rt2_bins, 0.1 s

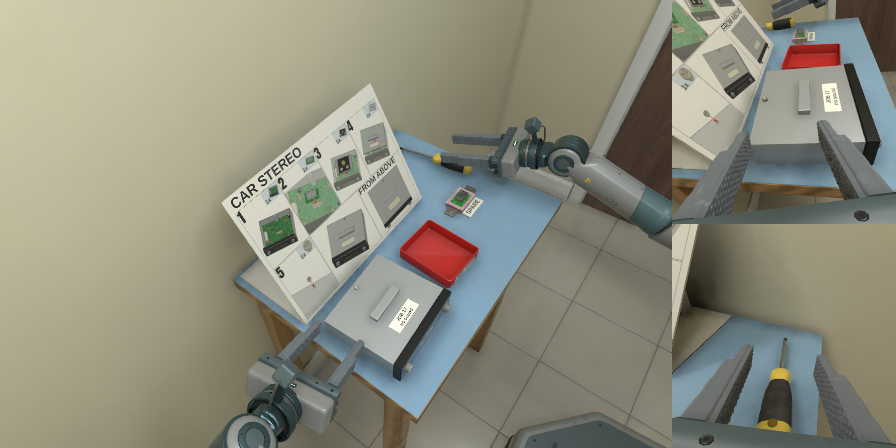R 696 -415 61, 96 7 -28, 7 -100 0, 65. L 639 168 102, 10 -88 -47, -99 -11 0, 70. Base. Camera 406 423 815, 40 -50 -77, -82 -56 -7

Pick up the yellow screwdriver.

0 127 127 121 128 128 128 126 128 128 128 128 128 128 115 128 128 128
